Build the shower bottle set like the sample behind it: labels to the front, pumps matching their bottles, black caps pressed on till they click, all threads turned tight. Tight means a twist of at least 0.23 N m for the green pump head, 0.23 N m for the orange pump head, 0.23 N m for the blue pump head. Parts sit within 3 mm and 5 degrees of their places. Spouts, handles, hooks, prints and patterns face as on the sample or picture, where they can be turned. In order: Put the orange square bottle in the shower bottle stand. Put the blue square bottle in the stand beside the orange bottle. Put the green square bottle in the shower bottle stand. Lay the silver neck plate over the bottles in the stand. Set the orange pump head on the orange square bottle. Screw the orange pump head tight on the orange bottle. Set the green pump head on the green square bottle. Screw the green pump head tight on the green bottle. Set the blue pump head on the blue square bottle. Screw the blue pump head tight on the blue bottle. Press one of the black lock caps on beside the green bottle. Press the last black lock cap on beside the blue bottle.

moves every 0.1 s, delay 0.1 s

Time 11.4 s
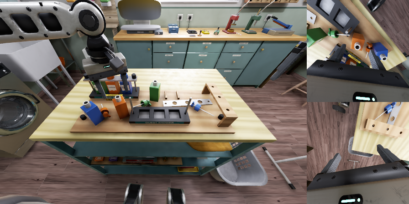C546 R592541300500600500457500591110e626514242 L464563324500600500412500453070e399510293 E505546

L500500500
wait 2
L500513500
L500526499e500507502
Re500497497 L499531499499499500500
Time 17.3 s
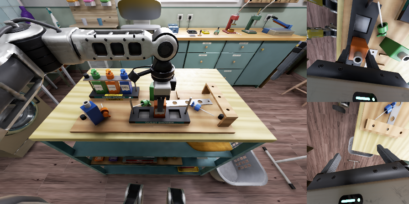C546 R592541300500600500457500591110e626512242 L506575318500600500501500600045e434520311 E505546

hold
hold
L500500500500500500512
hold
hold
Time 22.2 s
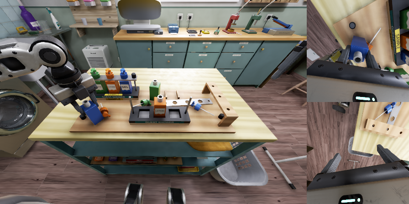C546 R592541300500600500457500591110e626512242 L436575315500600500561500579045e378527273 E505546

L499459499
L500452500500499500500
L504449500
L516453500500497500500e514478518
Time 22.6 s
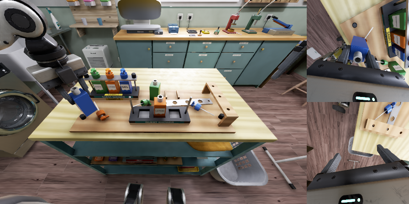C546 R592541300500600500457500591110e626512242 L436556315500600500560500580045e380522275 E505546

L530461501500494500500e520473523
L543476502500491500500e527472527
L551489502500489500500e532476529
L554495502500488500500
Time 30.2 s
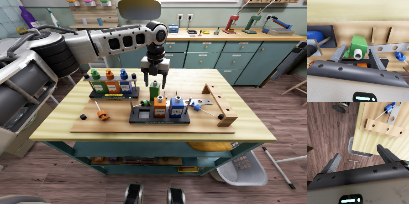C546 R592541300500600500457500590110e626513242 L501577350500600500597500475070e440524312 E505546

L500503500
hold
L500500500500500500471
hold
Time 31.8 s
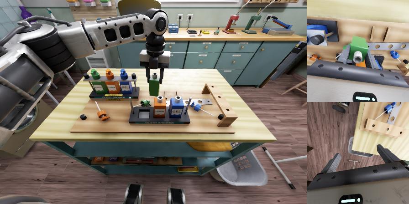C546 R592541300500600500457500591110e626513242 L500565347500600501600500492044e437518311 E505546

L492496480500466500500e484493497
L492497479500465500500e484495497
L492497479500465500500e485497497
L492497480499466500500e486495496
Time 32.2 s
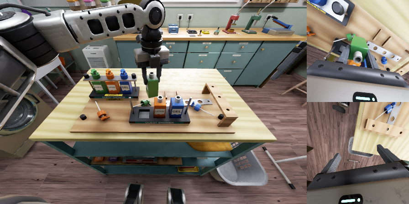C546 R592541300500600500457500590110e626512242 L497563339500600501593500536044e432516309 E505546

L492497480499466500500
L492497479500465500500
L492497479500465500500
L492497479500465500500
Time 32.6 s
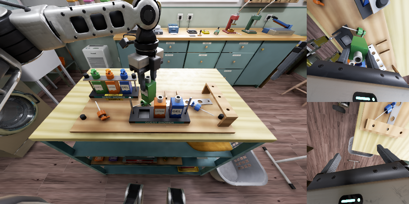C546 R592541300500600500457500590110e626512242 L493562329500600501558499582044e424513307 E505546

L492498479500465501500e489493495
L492502481499467501500e489493495
L494512486499475500500e491500497
L496519491500484500500e493506499
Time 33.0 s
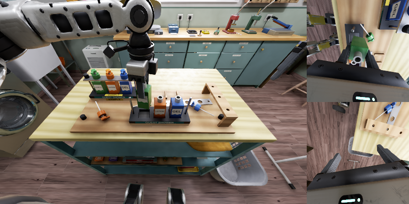C546 R592541300500600500457500590110e626512242 L490562321499600500516500599044e420511306 E505546

L498516495500492500500e497505500
L500507498
hold
L500500500500500500500
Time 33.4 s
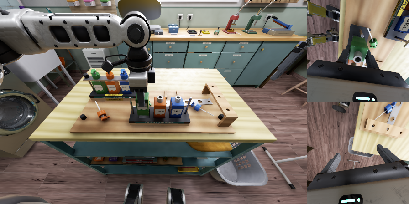C546 R592541300500600500457500591110e626512242 L489568318499600500501500600044e419513305 E505546

hold
hold
L500506500
L500513500
L500515499
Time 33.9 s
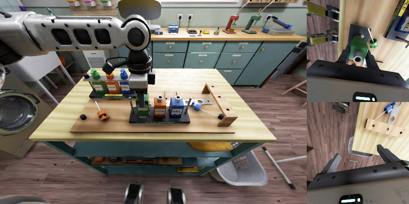C546 R592541300500600500457500590110e626512242 L489570318499600500501500600044e418514306 E505546

L500513500
L500508500
hold
hold
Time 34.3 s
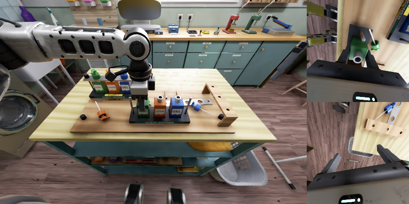C546 R592541300500600500457500590110e626512242 L489575318499600500501500600044e418517306 E505546

L500500499500500500512
hold
hold
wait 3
R491507507500502500460 L494484500500499500500
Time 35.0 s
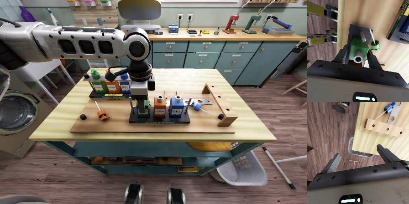C546 R592541300500600500457500590110e626512242 L489575318499600500501500600056e418517306 E505546

R481516515500504500460 L486469500500497500500
R472522521500505500462 L472470499500495500500
R468526525500506500500 L459478498500493500500
R466528527500507500500 L452481498500491500500e460495475
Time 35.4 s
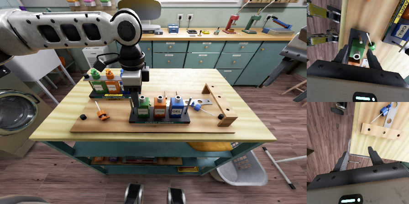C546 R585547306500600500462500593060e624510248 L482565318499600500497500600056e412513303 E505546

R466528527500507500500 L451481497500491500500e462495472
R466528527501507500500 L452482497499491500500e464500471
R466528527501507500500 L452482497499491501500e467501470
R466528527500507501500 L451482498500492501500
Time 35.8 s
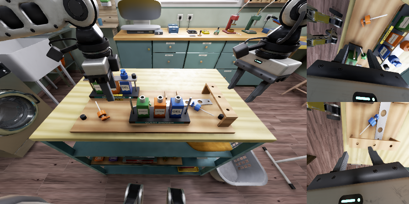C546 R570560317501600500472501596060e616507263 L461557317500600500483500599056e395512291 E505546

R466528527500507501500 L452482498500492500500
R466528527501507500500e471503534 L452482498500491500500
R467528527501507500500e469504532 L452482498500491501500
R468527527501507500500 L453483497500491501500
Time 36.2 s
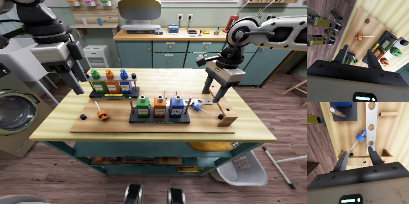C546 R555572329500600499482501598060e605508278 L440549316500600500471500596056e383514277 E505546

R469525525501507500500 L456483497500492501500
R476520519501505500500 L464486498499494500500
R484513513501503501500 L475491499499495500500
R492506508 L487495500
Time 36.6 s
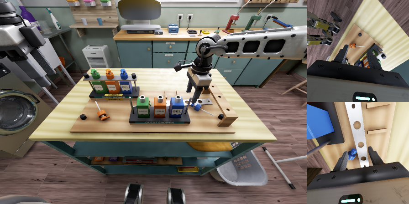C546 R542584340501600500492500600060e591513291 L420541315500600499459501591056e376517266 E505546

R497502504500501500500
L500500500
R500500500
hold
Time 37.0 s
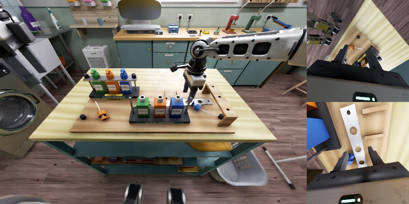C546 R540585341500600500494500600060e589513292 L418540315500600499457500590056e376518266 E505546

hold
R500513499
R500525499
R500524499
R500516500
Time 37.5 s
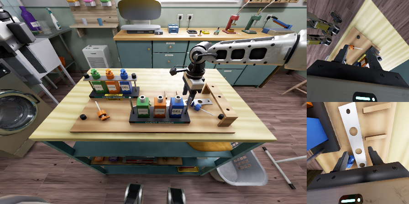C546 R540590341500600500494500600060e589516292 L418540315500600499457500591056e376518266 E505546

R500509500
hold
R500501500
hold
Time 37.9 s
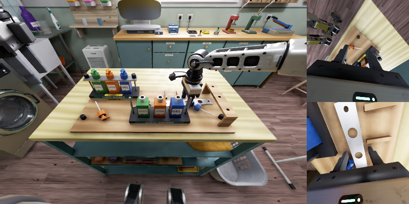C546 R540595341500600500494500600060e589518293 L418541315500600499458500591056e376518266 E505546

hold
hold
hold
R500500500500500500475
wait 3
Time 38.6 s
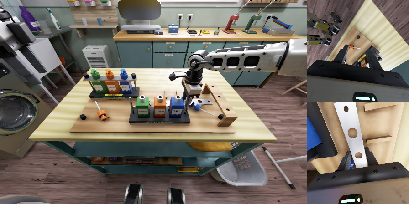C546 R540595341500600500494500600039e589518293 L418540315500600499457500591056e376518266 E505546

hold
R500500500500500500494
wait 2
R500487500500500500490
R500472500
R500459500e502478494
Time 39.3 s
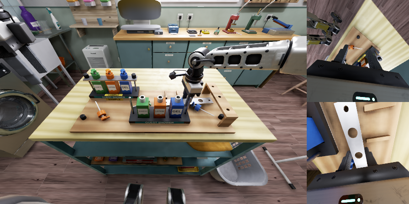C546 R540589341500600500494500600039e590516292 L418541315500600499457501591056e376518266 E505546

R500452500e501476493
R500447500e499476493
R500445500e497476493
R496444497e492475494
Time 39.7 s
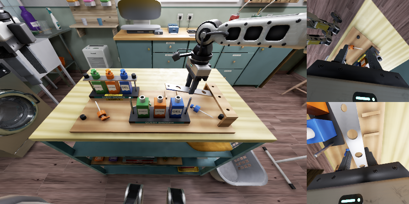C546 R540571341498600500494500600040e590509289 L418541315499600499457501591056e376518266 E505546

R489450493e489477496
R477469486500501498500e486482499
R463489477500502500500e484487502
R456503473500503500500
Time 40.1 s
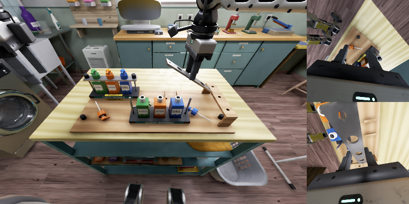C546 R532553336500600500495500600039e586499288 L418541315500600499458500591056e376517266 E505546

R455509473500503500500
R456512473500502500500
R457512474500502500500
R464510478500502500500
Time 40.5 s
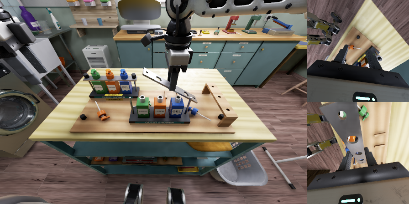C546 R511557323501600501499499600039e574496291 L418541315499600499457500591056e376518266 E505546

R472508482499502501500
R483506485
R492504488
hold
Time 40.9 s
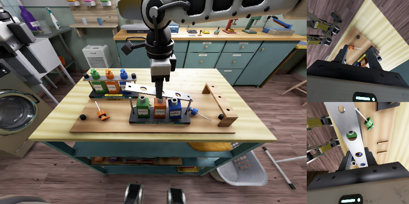C546 R503559320502600504496496600039e569495292 L418541315499600499458501591056e376518266 E505546

hold
hold
R498501498
R499501503
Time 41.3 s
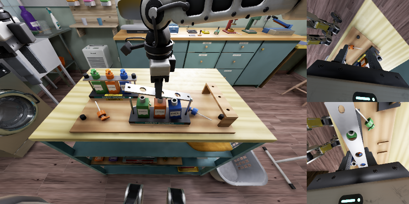C546 R503559320502600503496497600039e568495292 L418541315500600499457501591056e376518266 E505546

R500500507
R500500509
R501499511
R501499511500500499500
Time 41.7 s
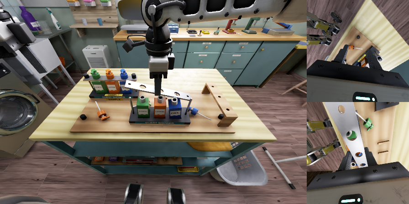C546 R503559324501600500501500600039e568497294 L418541315500600499457500591056e376518266 E505546

R501499508500500494500e485495500
R500499505500501490500
R499498504501501488500
R500498503501501488500
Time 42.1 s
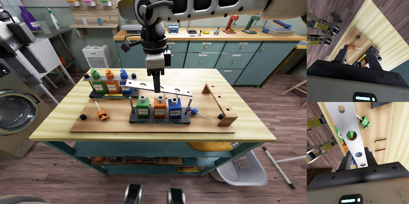C546 R503559326513599500502500600039e559495294 L418541315500600499457500591056e376518266 E505546

R500499501500501488500
R500499498500501489500
R500500492500501492500
R500500486500500495500
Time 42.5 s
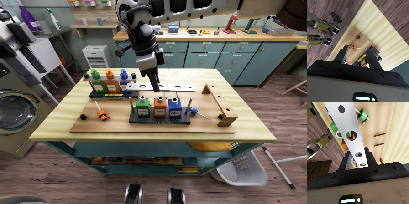C546 R503558325529596499504500600039e551495293 L418541315500600499457500591056e376518266 E505546

R500501482
R499501482
R500501488
R500500495
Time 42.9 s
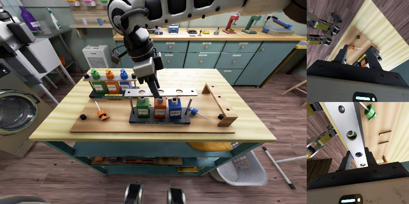C546 R503559319531595500503499600039e552493293 L418541315500600499458500591056e376518266 E505546

hold
hold
R500488500 L513502500501502500514
R503477499500501500500 L527505500502503499500
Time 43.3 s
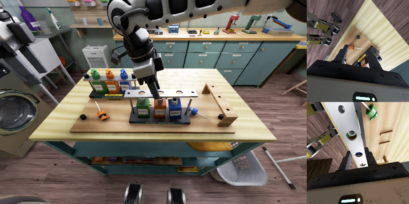C546 R503557318531595499503500600039e552492292 L420541315500600500458500591068e377517267 E505546

R520478496500504500500 L539507500502505498500e509490514
R537485492500507500500 L546508500502506498500
R547490490500508500500 L551508500502507498500
R550493490500509500500e545492486 L552509500502507498500
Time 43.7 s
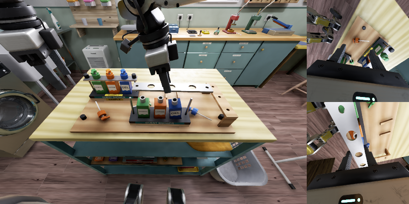C546 R516550315530595497512499599039e565488288 L439544315502600503466498594070e382513275 E505546

R551494490499509500500e545494483 L551510500502506497500
R551493489499509499500e544496481 L551509500502506497500
R550493489500509499500e542499479 L551509500502507498500
R550493489500509499500e541502476 L551509500502507498500
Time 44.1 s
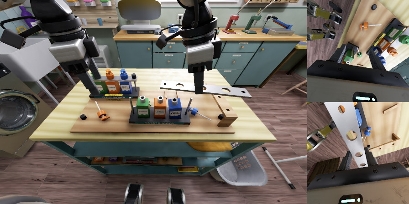C546 R539547311529595493525500597039e585486280 L462549315505600505476496597070e393509287 E505546

R551494489500509500500e540505474 L551509500502506497500
R551493490500509500500e538506473 L551509500502506497500
R550493490500509500500e535508472 L550509500503507497500
R550494489499509499500 L550509500503507497500
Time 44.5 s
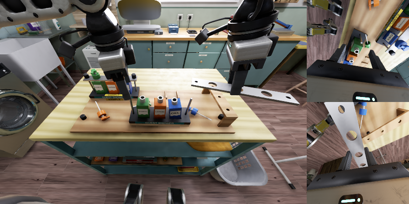C546 R561544306527596489539500592039e603489267 L484553315510599508486493599070e408506298 E505546

R550494489499509499500 L551509500502507498500
R550493490500509499500 L551508500502506498500
R549493490500509499500 L549508500502506497500e540498512
R545493490500509500500 L544508500502506497500
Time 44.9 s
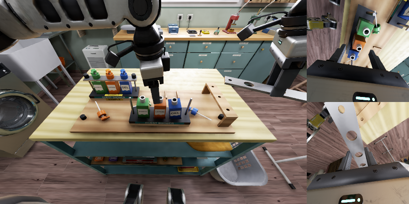C546 R580542302526595485549500587039e613494258 L504556314513599509494491599070e422506305 E505546

R535495493500506500500 L533506500502504498500
R523497496500504499500e507506488 L521504500501503499500
R511498498e502500494 L510502500
L503500500
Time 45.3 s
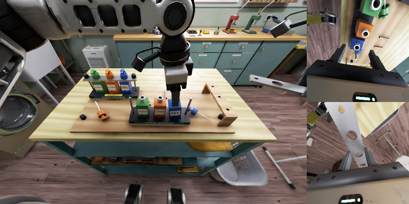C546 R594540299525595483557500582039e619500249 L517558314516598510500490599070e436507308 E505546

hold
L500500500
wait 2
L502513501501500500500
L503525501502501499500
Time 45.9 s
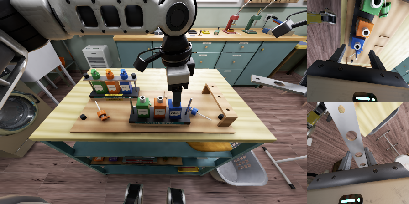C546 R594540299525595483557500582039e619500249 L518561315516598511500489599070e437508308 E505546

L504529502
L504527503500500500500
L504521502
L503514501
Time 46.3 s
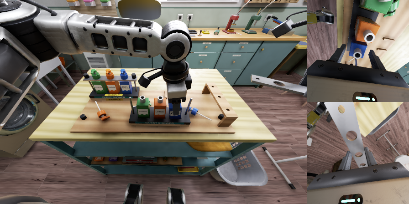C546 R594540299525595483557500582039e619500249 L519572315516598512500488599070e438514310 E505546

L501507501
L500503500
L500501500
hold
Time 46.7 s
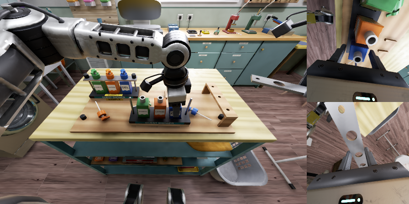C546 R594540299525595483557500582039e619500249 L520574316516598512500488599070e439515310 E505546

L500500500500500500495
hold
L500500500500500500495
hold
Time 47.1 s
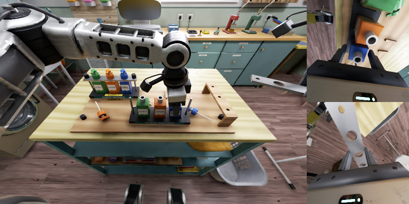C546 R594540299525595483557500582039e619500249 L520574316516598512500488599060e439515310 E505546

L500500500500500500495
hold
L500500500500500500495
hold
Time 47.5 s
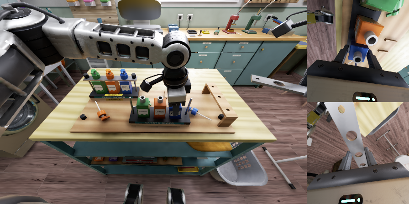C546 R594540299525595483557500582039e619500249 L520574316516598512500488599050e439515310 E505546

L500500500500500500495
hold
L500500500500500500495
hold
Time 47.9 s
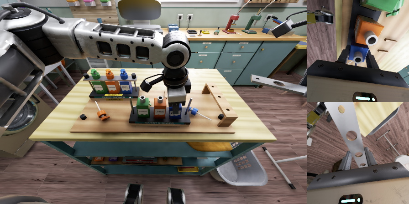C546 R594540299525595483557500582039e619500249 L520574316516598512500488599045e439515310 E505546

L500500500500500500495
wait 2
L501500501499500502500
L502501501497500504500
L503501502496501506500e515497500
L503501502496501507500
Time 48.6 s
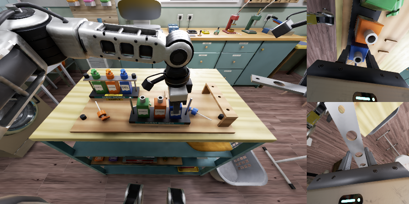C546 R594540299525595483557500582039e619500249 L520574316512599508501491600045e443514310 E505546

L503500503496500507500
L503500502496500506500
L503501501496501505500
L502501501
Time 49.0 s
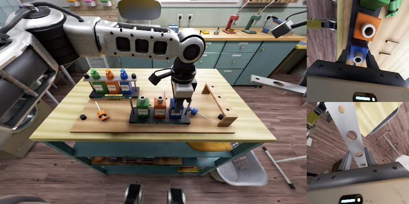C546 R594541299525595483557500582039e619500249 L522575317503600503502497600045e448514310 E505546

L501501501499500501500
L500500500
hold
hold
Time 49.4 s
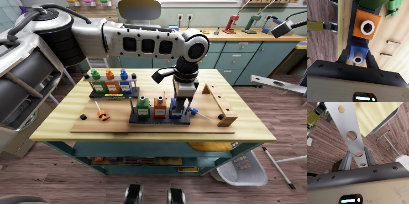C546 R594541299525595483557500582039e619500249 L522575317500600500503500600045e451515310 E505546

L500500500500500500511
hold
hold
hold
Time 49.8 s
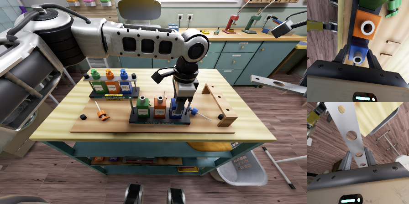C546 R594541299525595483557500582039e619500249 L522575317500600500503500600056e451515310 E505546

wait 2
L499482500
R498500500 L495464500500499500500
R487502502500498500500 L481461499500497500500e482478495
R473505506500495500500 L467467499500496500500
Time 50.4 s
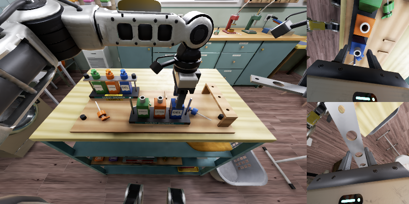C546 R592541299525595483556500583039e618499250 L518564317500600501501499600056e446509309 E505546

R459507509500493500500 L456477499500495500500
R451509510500492500500 L450486499500494500500
R448511510500491501500e474483530 L448490499499493501500
R448511511500491501500e470484530 L448490499499493501500
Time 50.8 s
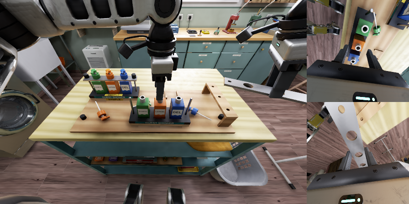C546 R575544303527595486547500588039e613495258 L501556317500600501493499600056e432506307 E505546

R448511511501491501500e467487531 L448490498500493500500e453498482
R447511511501491501500e465490531 L448491498500493500500e453499479
R447511511500491500500e462493531 L448490499500494501500
R448511511500491500500e459496530 L448490499500494501500
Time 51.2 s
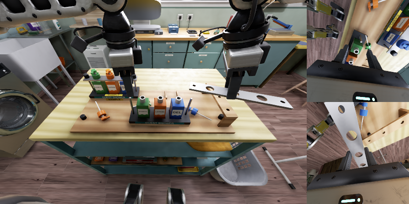C546 R552549307528595490534499594039e598489272 L478552316500600501483499598056e411506299 E505546

R448511511501492501500e458499527 L449490499500493500500
R448510511501491501500e456501524 L449491498499493500500
R447510511500491501500e454503522 L448491498499494501500
R448511511500491500500 L448490499500494501500
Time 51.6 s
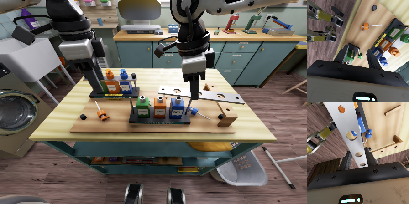C546 R526555313529595495520500598039e574488286 L452547315500600500472500596056e389509284 E505546

R450511511501491500500 L448490499500493500500
R453510510501492500500 L449490499500493500500
R464507508501494501500 L450490499500494501500
R477504505500496501500 L454491499500494501500
